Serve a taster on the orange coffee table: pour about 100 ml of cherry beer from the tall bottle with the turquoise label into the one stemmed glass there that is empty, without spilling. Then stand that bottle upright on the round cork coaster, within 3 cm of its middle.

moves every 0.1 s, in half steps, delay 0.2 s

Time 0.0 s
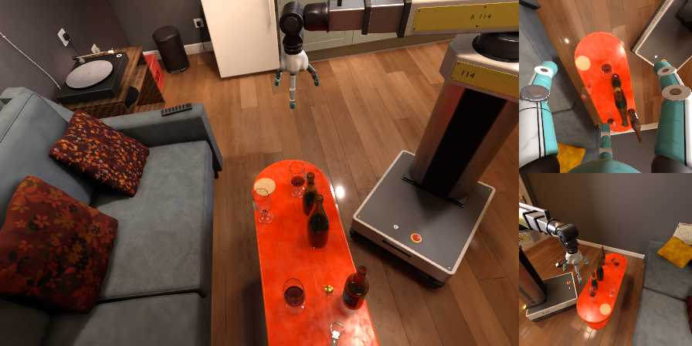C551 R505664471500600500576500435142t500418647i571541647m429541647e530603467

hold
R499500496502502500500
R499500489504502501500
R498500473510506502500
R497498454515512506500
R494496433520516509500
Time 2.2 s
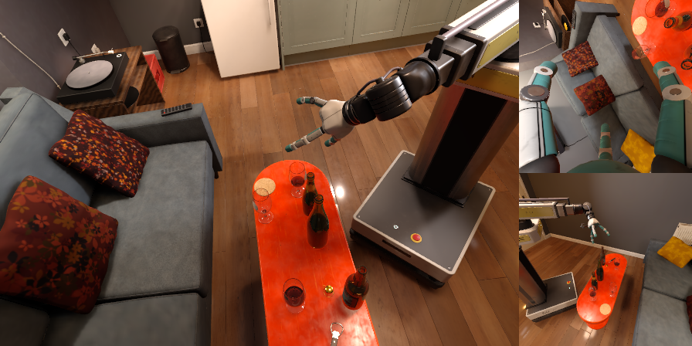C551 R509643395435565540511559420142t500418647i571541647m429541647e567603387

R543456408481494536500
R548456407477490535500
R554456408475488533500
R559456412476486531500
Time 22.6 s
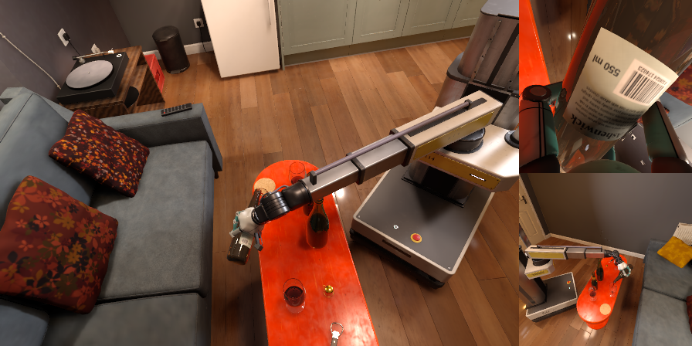C551 R443740378438578511425437521023t500461643i506508638m494509637e505692381

hold
hold
hold
hold
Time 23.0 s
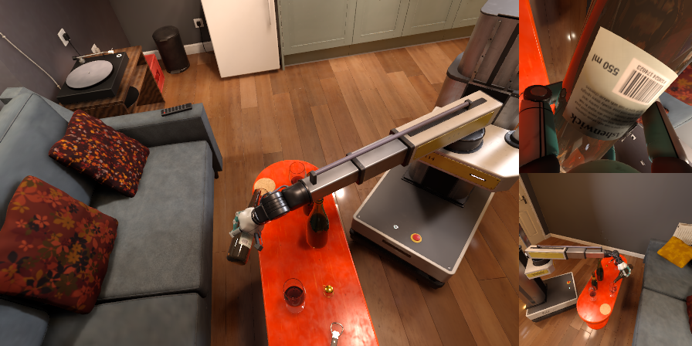C551 R443740378438577511425437521024t500461644i506508638m494509637e505692381

hold
hold
Rt500534488i483485487m518484487
hold
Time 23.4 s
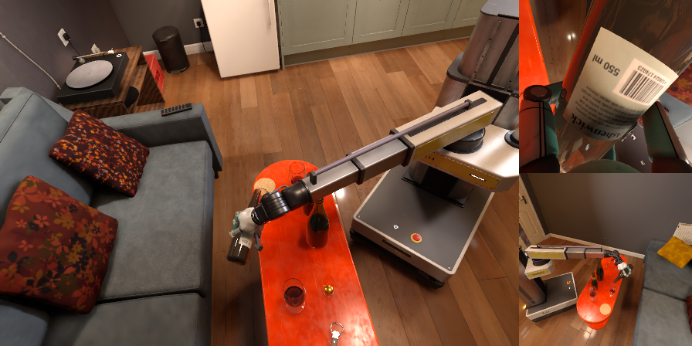C551 R443740378438577511425437521025t500460645i506508638m494509638e505692381

hold
hold
hold
hold
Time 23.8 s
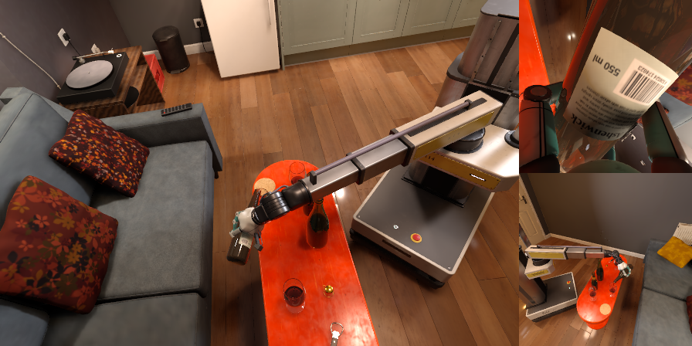C551 R443740378438577511425437521025t500459645i505508638m494509638e505692381

hold
hold
hold
hold
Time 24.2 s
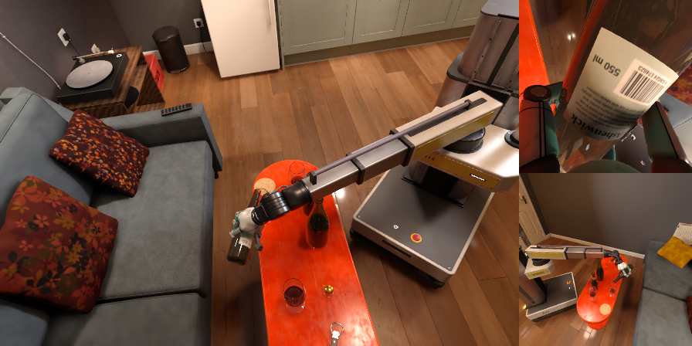C551 R443740378438577511425437521026t500459645i505508638m494509638e505692381

hold
hold
hold
hold
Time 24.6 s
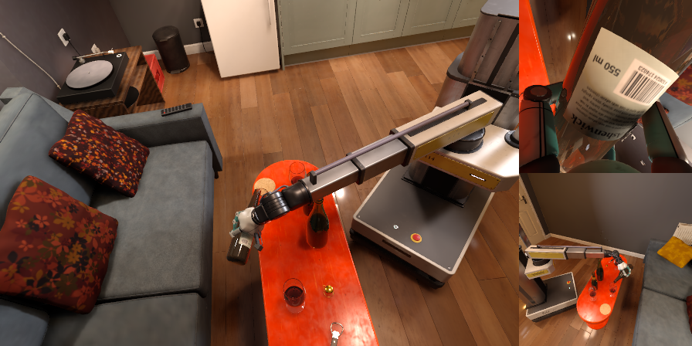C551 R443740378438577511425437521026t500459645i505508638m494509638e505692381

hold
hold
hold
hold
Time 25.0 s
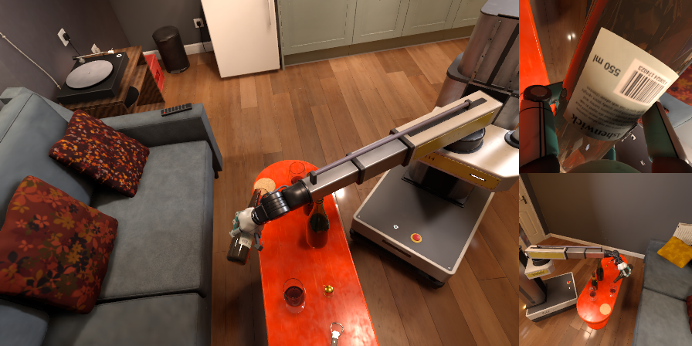C551 R443740378438577511425437521026t500458645i505508638m494509638e505692381

hold
R500502502496504499500
R495500503496506499500
R493498504495506503500
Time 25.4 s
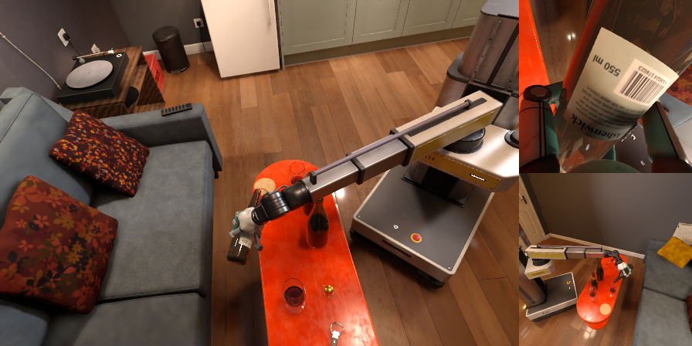C551 R443740378438577511425437521026t500458645i505508638m494509638e505692381

R493494504495506505500
R495494505495506505500
R495494503497504505500
hold
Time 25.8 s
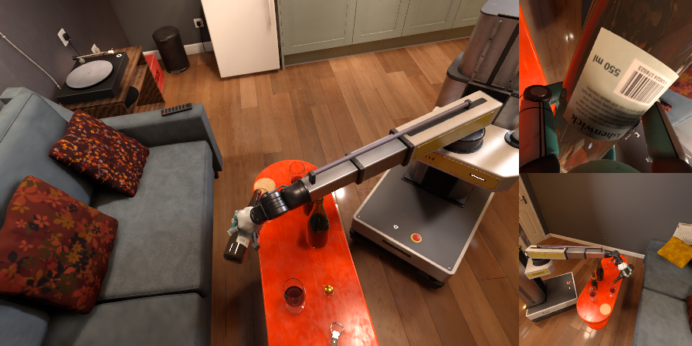C551 R442739379436576512428436526026t500459645i505508638m494509638e504692381

hold
hold
hold
hold
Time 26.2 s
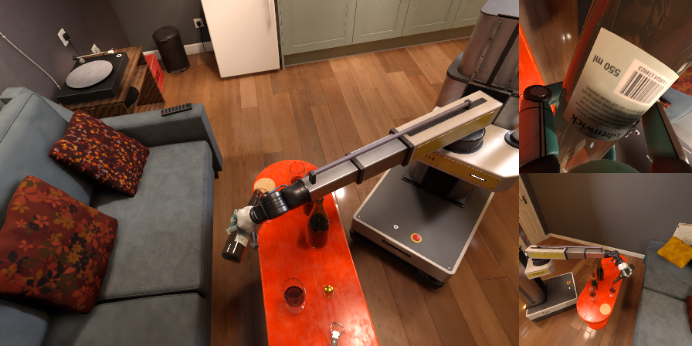C551 R441738379435575512430434528026t500459645i505508638m494509638e504692381

hold
hold
hold
hold
